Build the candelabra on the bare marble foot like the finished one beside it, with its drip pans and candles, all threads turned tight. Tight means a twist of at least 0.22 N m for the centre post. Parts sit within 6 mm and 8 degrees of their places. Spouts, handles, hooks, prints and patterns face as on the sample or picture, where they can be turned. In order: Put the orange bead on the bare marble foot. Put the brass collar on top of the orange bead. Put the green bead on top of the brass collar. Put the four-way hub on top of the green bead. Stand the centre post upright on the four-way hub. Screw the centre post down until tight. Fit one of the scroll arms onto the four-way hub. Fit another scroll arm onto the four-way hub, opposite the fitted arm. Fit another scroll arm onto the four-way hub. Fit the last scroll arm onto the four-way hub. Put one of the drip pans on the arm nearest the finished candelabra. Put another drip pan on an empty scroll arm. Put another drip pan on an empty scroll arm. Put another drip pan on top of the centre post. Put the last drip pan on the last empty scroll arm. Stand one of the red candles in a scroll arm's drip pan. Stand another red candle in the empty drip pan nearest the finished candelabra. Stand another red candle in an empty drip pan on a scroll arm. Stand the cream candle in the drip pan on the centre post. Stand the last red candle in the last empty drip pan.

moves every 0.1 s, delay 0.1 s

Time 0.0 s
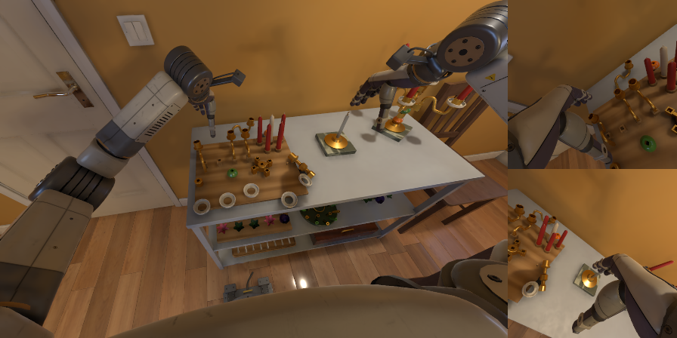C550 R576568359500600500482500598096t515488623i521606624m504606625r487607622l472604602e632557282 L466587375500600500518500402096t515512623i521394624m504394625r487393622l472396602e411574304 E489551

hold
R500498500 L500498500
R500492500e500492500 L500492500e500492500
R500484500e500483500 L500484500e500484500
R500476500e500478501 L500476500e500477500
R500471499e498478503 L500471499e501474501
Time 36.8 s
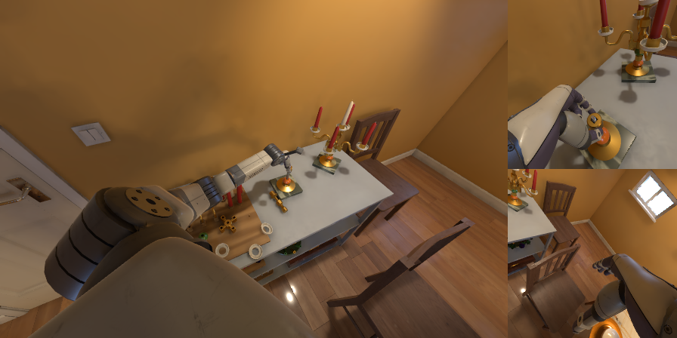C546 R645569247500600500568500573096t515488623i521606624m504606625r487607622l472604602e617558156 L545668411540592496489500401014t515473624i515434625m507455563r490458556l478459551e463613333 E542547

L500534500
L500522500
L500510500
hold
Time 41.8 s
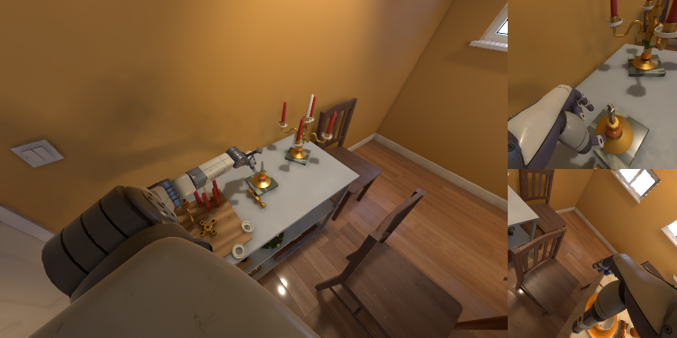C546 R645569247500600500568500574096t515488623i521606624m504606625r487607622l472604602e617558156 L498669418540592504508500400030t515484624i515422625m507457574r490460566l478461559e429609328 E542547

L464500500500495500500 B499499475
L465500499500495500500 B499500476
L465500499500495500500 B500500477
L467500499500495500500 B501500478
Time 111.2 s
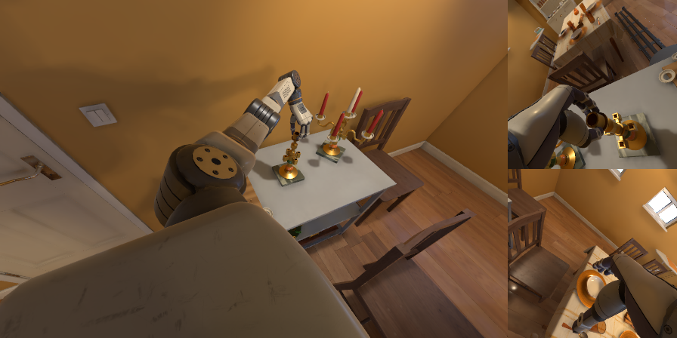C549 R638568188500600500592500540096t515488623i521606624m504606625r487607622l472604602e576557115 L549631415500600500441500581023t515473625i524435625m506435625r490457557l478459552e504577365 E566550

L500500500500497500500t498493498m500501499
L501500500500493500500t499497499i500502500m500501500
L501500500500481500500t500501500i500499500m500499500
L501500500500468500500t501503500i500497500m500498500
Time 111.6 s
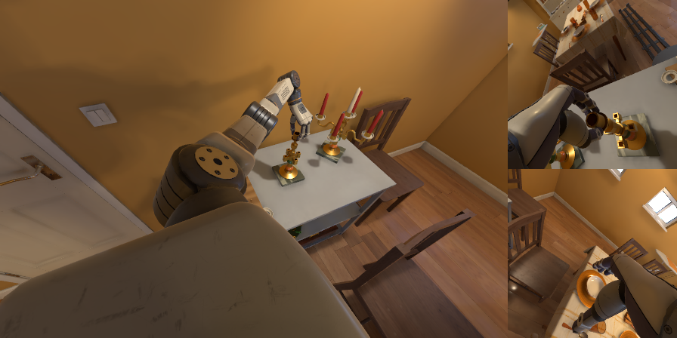C549 R638568187500600500592500539096t515488623i521606624m504606625r487607622l472604602e576557115 L549631415500600500433500574024t515474625i524434626m506435625r490457557l478459552e500582364 E566550

L499500500500458500500t501503500i500496500m500496500
L499500500499452500500e461545478
L500499499500447500500t500502500
L500500499500443500500t499500500r500502504l500501502
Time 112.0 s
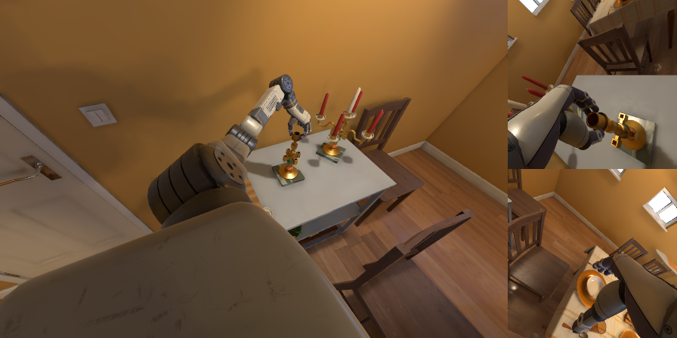C549 R638568187500600500592500539096t515488623i521606624m504606625r487607622l472604602e576557115 L549631415499600500402499520031t515477625i524431626m506431625r490457557l478459552e485599357 E566550

L501499499500443500500t500499500i499500500r500501504l501503503e480537469
L501500499500442499500r500501504l501501505
L501500500500442500500r500500504
L501500500500443500500l500500503e513523475
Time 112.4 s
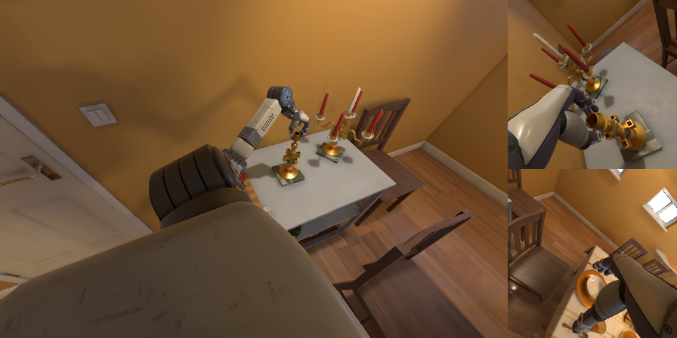C549 R638568187500600500592500539096t515488623i521606624m504606625r487607622l472604602e576557115 L549631415500600500416500446030t515476625i524431626m506431625r490459562l479461557e479612346 E566550

L501500500500443500500
L502500499500443501500r500500502l500500502
L502500499500442501500
L502500500500442501500r500501501
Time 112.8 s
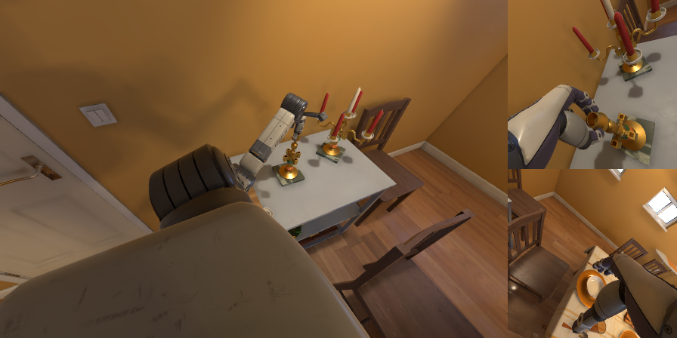C549 R638568188500600500592500539096t515488623i521606624m504606625r487607622l472604602e576557115 L548631415501600500478500402030t515476625i524431626m506431625r490459565l479461559e490618338 E566550

L502500500500442501500r500501501
L502500500500442501500
L502499499500442502500
L502499499499442502500
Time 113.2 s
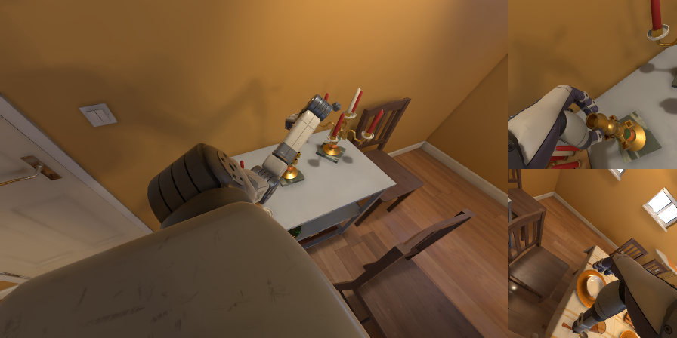C549 R638568188500600500592500539096t515488623i521606624m504606625r487607622l472604602e576557116 L548631415501600500553500415031t515477625i524431626m506431625r490460566l479461560e510614336 E566550

L502499499499450501500
L502499499499468501500
hold
hold
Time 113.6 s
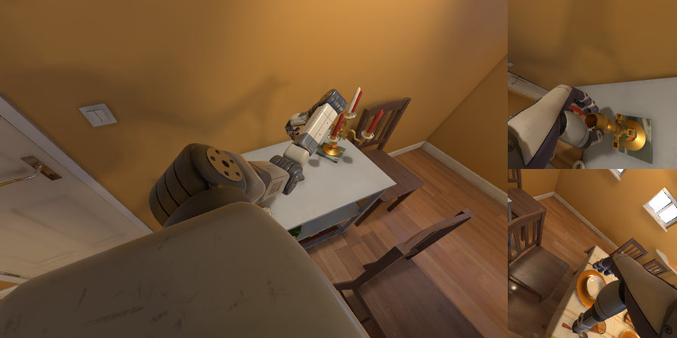C549 R638568188500600500592500540096t515488623i521606624m504606625r487607622l472604602e575557115 L548631415500600500586500448030t515476625i524431626m506431625r490460566l479461560e521605338 E566550

L500499500500500500500
hold
Lt500496500i500503500m500502500
Lt500493500i500506500m500505500
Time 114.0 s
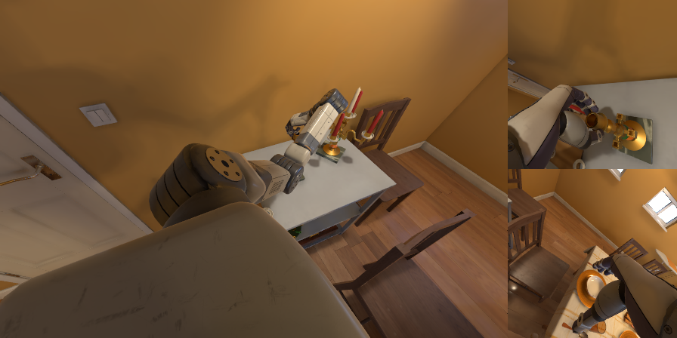C549 R638568188500600500592500539096t515488623i521606624m504606625r487607622l472604602e576557115 L549631415500600500586500449029t515475625i523431626m506431625r490460566l479461560e522605338 E566550

L500500500500501500500i500506500
L500500500500503500500t500499500i500506500m501500500
L500500500500506500500t500495498i500502499m500502499
L500500500500521500500t500491497i499503498m500503498r500500497l500500498
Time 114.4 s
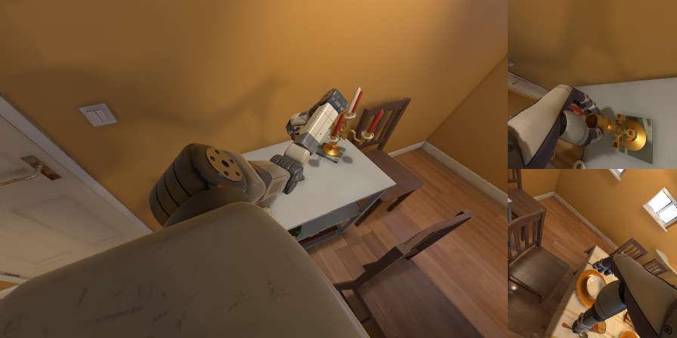C549 R638568187500600500592500539096t515488623i521606624m504606625r487607622l472604602e576557115 L549631415500600500584500446024t516473625i524435626m507433626r490460566l479461560e521606338 E566550

L500501500500539500500t500492498m500503499e466525494
L499500500500552500500r500500497l501500497
L499500500500557500500r500500497
L499500500500558500500t499492498m500504499r500500497l501499498
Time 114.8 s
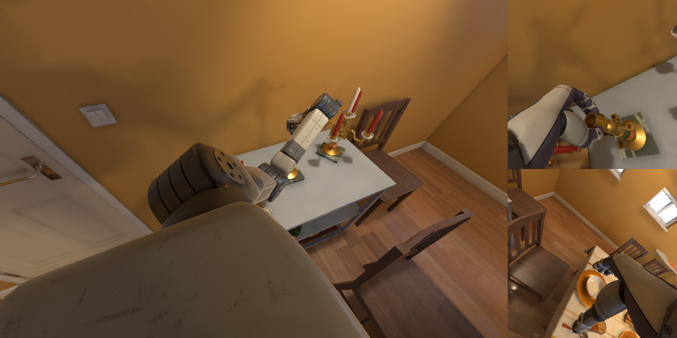C549 R638568188500600500592500540096t515488623i521606624m504606625r487607622l472604602e575557116 L549631415500600500538500407023t517472625i523435625m507433625r490460562l479461557e506616336 E566550

L499500500500558500500r500500497l500500498
L499500501500557499500t498492498l500500498e450503510
L499500501500557499500r500499498l500500498
L499500501500557499500i500503500l500499498
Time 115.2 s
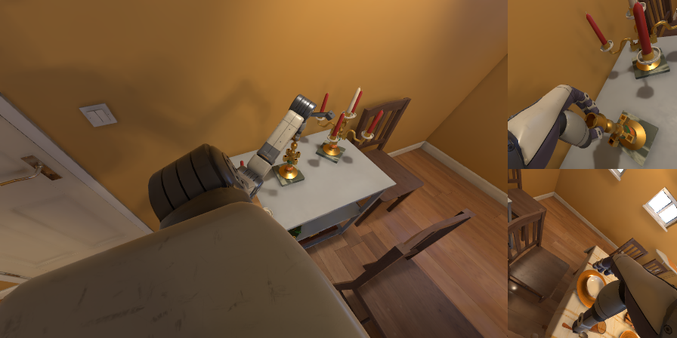C549 R638568188500600500592500540096t515488623i521606624m504606625r487607622l472604602e575557116 L549631415499600500461499408023t517472625i523435625m506434625r490460559l479460554e487618339 E566550

L499500501499557499500
L499500502499557499500r499499499l500499499
L499500502499557499500e491475526
L500500502500557499500
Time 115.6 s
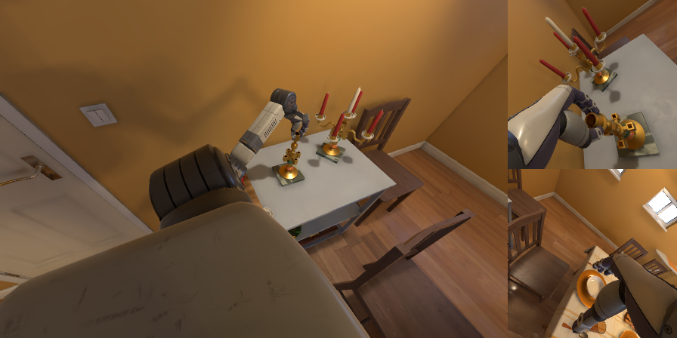C549 R638568188500600500592500539096t515488623i521606624m504606625r487607622l472604602e576557116 L549631415499600500408499461023t517472625i524436626m506434625r490459558l478459553e479610348 E566550

L500500502500557499500
L500500502499558499500
L501500503499557499500t497491498m500502499r500499499
L501500503499551499500
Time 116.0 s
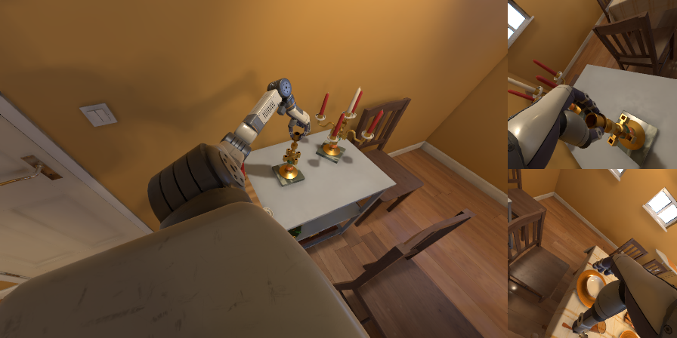C549 R638568188500600500592500539096t515488623i521606624m504606625r487607622l472604602e576557116 L549631415499600500407499536023t517473625i524436626m507434625r490458558l478459553e487595360 E566550

L501500502499542499500
L502500502500537500500
L502500501500530500500t495492498
L502499501500517500500
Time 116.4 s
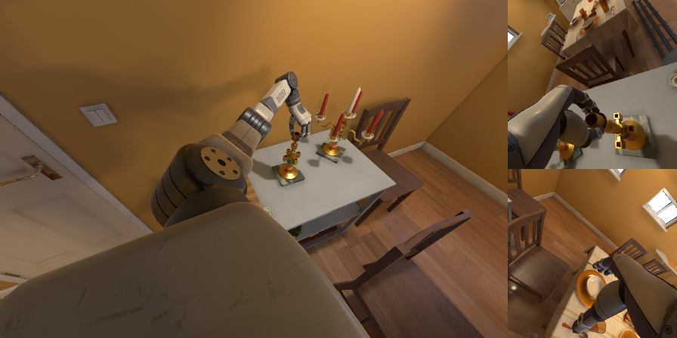C549 R638568188500600500592500539096t515488623i521606624m504606625r487607622l472604602e576557116 L549631415500600500436500577023t516472625i524435626m507434625r490458557l478459552e502579365 E566550

hold
hold
hold
L501500500500498500500t500495499i500503499m500502500
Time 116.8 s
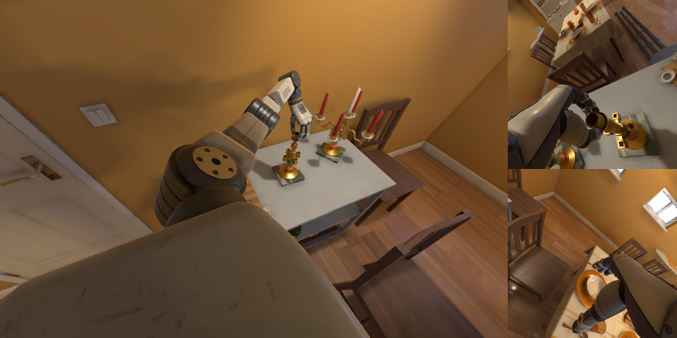C549 R638568188500600500592500539096t515488623i521606624m504606625r487607622l472604602e576557115 L549631415500600500441500580023t514472624i524434626m507434625r490458557l478459552e504577365 E566550

L501500500500493500500t500499500i500501500m500501500
L501500500500480500500t500502500i500498500m500498500
L501500500500468500500t500503500i500496500m500496500
L500500500499459500500m500497500
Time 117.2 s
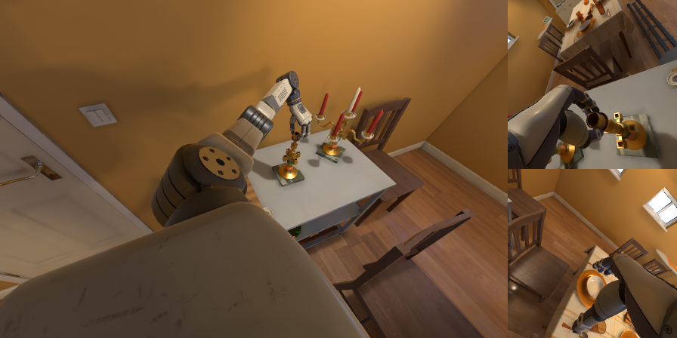C549 R638568188500600500592500540096t515488623i521606624m504606625r487607622l472604602e575557115 L549631415500600501424499564027t514475625i524433626m507432625r490458557l478459552e495586363 E566550

L499500500499452500500m500499500e459543480
L499500499500447500500
L500500499500444500500i499499500r500500502l500500502
L500499499500443500500i499500500l500500503e477535471
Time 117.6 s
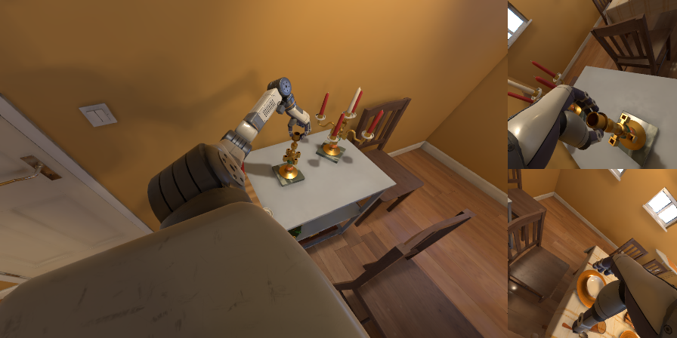C549 R638568187500600500592500539096t515488623i521606624m504606625r487607622l472604602e576557115 L549631415499600500400499501030t514476625i524430626m507431625r490458558l478459553e480602355 E566550

L501500499500443500500r500502506l500500503
L501500499500443500500t501500500l501502504
L501500500501443500500r500500503e512524476
L501500500501443500500m500499500r500500502l501501503
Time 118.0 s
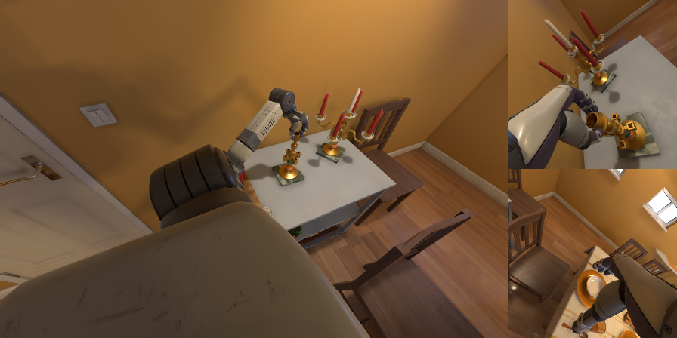C549 R638568187500600500592500539096t515488623i521606624m504606625r487607622l472604602e576557115 L548631415500600500428500431030t515476625i524430626m507431625r490460563l479461557e478613345 E566550

L502500499500443500500r500500502
L502500499500443501500
L502500500500442501500r500500501l500500501
L502500500499443501500r500500501
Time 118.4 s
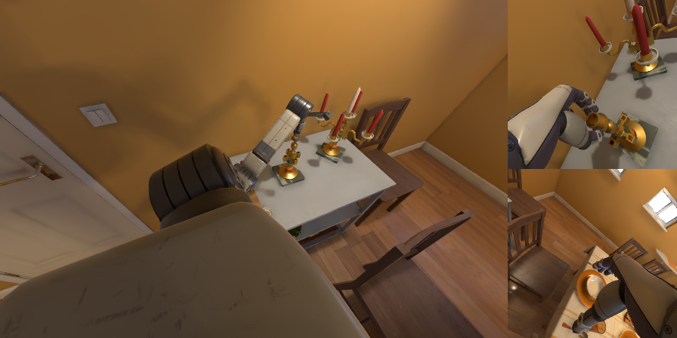C549 R638568188500600500592500539096t515488623i521606624m504606625r487607622l472604602e576557115 L548631415501600500506500400030t515476625i524430626m507430625r490459565l479461559e492618338 E566550

L502500500499443501500
L502500500499443501500
L502500499500443502500
L502499499500449502500
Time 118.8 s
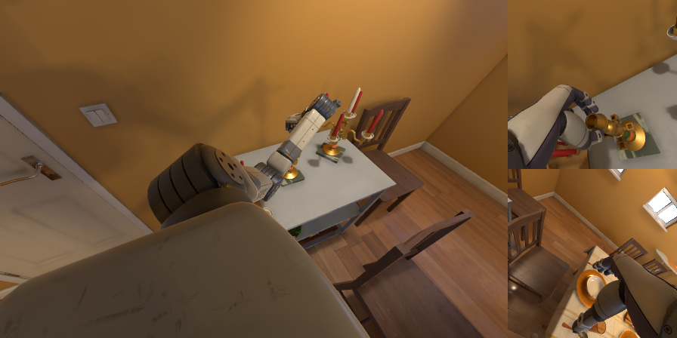C549 R638568188500600500592500539096t515488623i521606624m504606625r487607622l472604602e576557115 L548631415501600500566499425031t515476625i524430626m507430625r490459566l478461560e513612338 E566550

L502499499499468502500
L501499499499487501500
hold
hold
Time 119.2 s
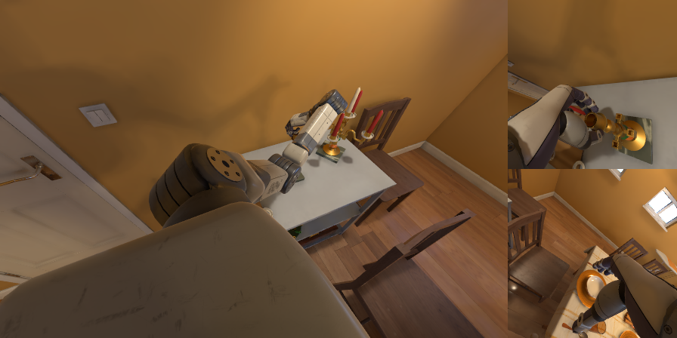C549 R638568188500600500592500540096t515488623i521606624m504606625r487607622l472604602e576557115 L549631415500600500585500447031t515476625i524430626m507430625r490459566l478461560e520606339 E566550

hold
hold
L501500500500501500500t500494500i500506500m500505500
L500500500500502500500
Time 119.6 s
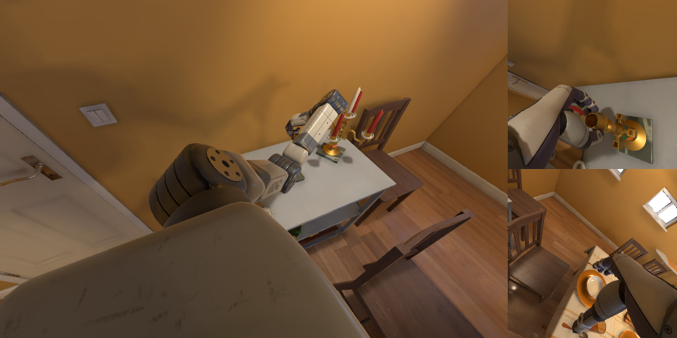C549 R638568187500600500592500539096t515488623i521606624m504606625r487607622l472604602e575557115 L549631415500600500585500447028t515475625i524432626m507431625r490459566l478461560e520606339 E566550

L499500500500504500500t500494500i500506500m500505500
L500500500500509500500t500497499i500502499m500501499
L500500500500526500500t500492498i500503499m500502499r500500498l500500498e476516498
L500501500500543500500i499504499r500500497l501500497
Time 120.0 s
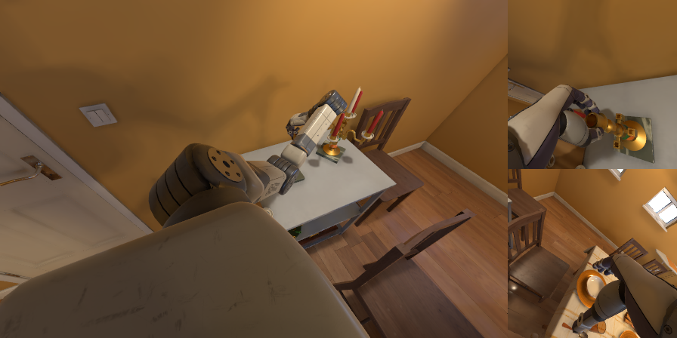C549 R638568187500600500592500539096t515488623i521606624m504606625r487607622l472604602e575557115 L549631415500600500570500429023t516472625i524435626m507433625r490459565l478461559e516609338 E566550

L499500500500554500500m500504499
L499500500500557499500t499492498i499504499r500500497l501499497
L499500500500557499500t498492498r500500497
L499500500500557500500l500500498e449506507
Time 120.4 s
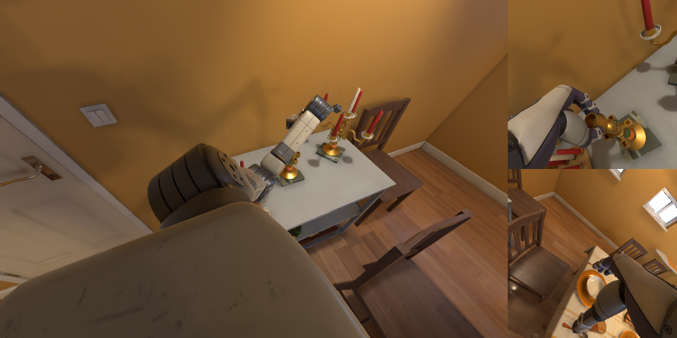C549 R638568188500600500592500539096t515488623i521606624m504606625r487607622l472604602e576557115 L549631415500600500511500401022t517472625i523436626m507434625r490459562l479460555e498617337 E566550

L499500501500557500500r500500497l500500498
L499500501500558500500
L499500501499558499500
L499500502499557499500i500503499r500499498l500499499
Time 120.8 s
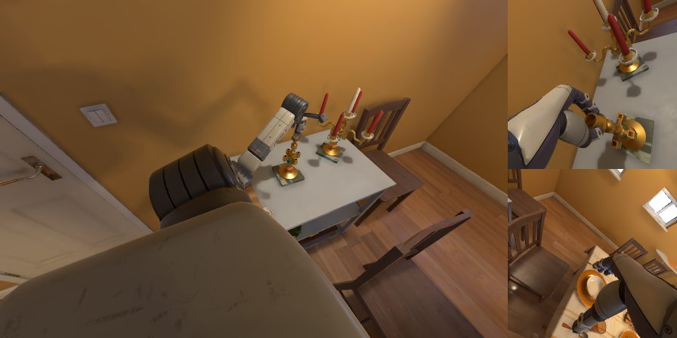C549 R638568188500600500592500540096t515488623i521606624m504606625r487607622l472604602e576557116 L549631415499600500439499421022t516472625i523436626m507434625r490460559l479460554e481615343 E566550

L499500502499557499500
L499500502500557498500e495474525
L500500502500557498500
L500500502499558499500
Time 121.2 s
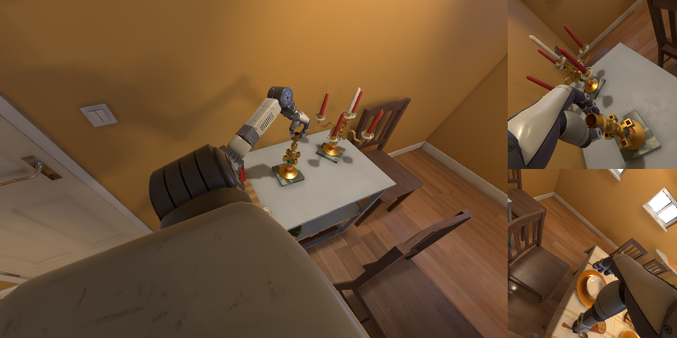C549 R638568188500600500592500539096t515488623i521606624m504606625r487607622l472604602e576557116 L549631415499600500401499485022t516473625i524436625m507434625r490459558l478459553e478605353 E566550

L501500503499558499500
L501500503499556499500t497492498r500499500l500500499
L501500502500548499500
L502500502500540499500
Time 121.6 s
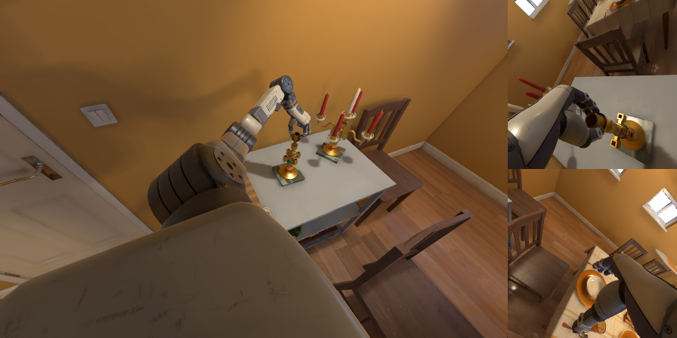C549 R638568188500600500592500539096t515488623i521606624m504606625r487607622l472604602e576557116 L549632415500600500416500555023t517473625i524436625m507434625r490458558l478459552e491590363 E566550

L502500502500535500500
L502499501500526500500t495492497
L502499501500514500500
L502500501
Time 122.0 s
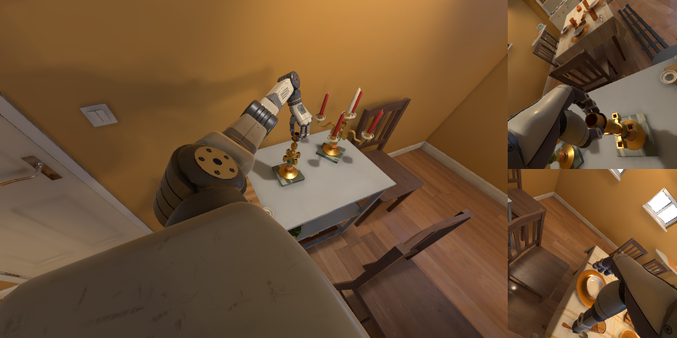C549 R638568188500600500592500539096t515488623i521606624m504606625r487607622l472604602e576557116 L548632415500600500441500580023t517472624i524435625m507434625r490458558l478459552e503577366 E566550

hold
hold
L502500500500497500500t500494499i499503499m500502499
L502500500500492500500t500498500i500501500m500501500
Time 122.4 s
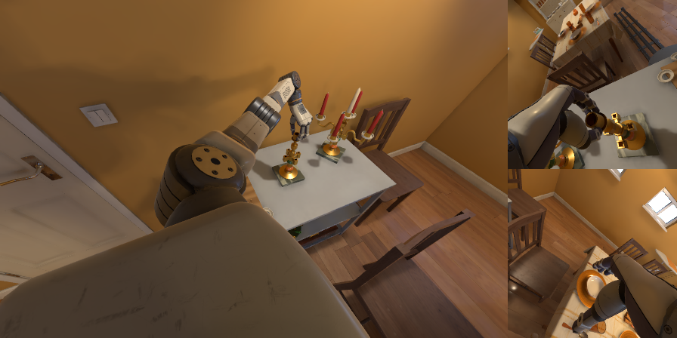C549 R638568188500600500592500539096t515488623i521606624m504606625r487607622l472604602e576557115 L549632415500600500441500580023t513472624i524435625m507434625r490458558l478459552e504577365 E566550

L502500501500480500500t500501500i500499500m500499500
L501500501500468500500t500502500i500497500m500497500
L500500500500459500500
L499500499500452500500e455544481
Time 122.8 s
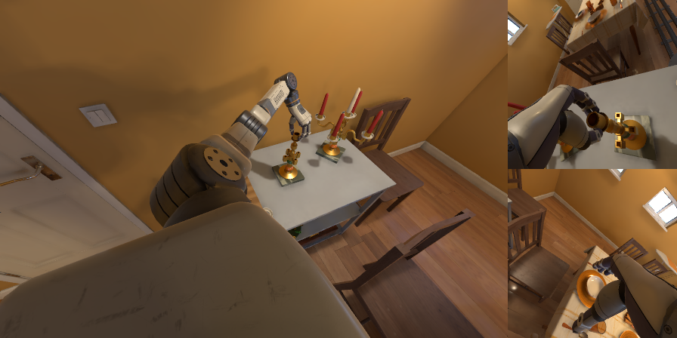C549 R638568187500600500592500540096t515488623i521606624m504606625r487607622l472604602e575557115 L549632415499600500415499553028t513475624i524433625m507431625r490458558l478459552e490590362 E566550

L499499499500447499500
L500500499500444499500t501500500i500498500r500500502l500500502
L501500499500444500500
L501500500500443500500t501500500e486530474
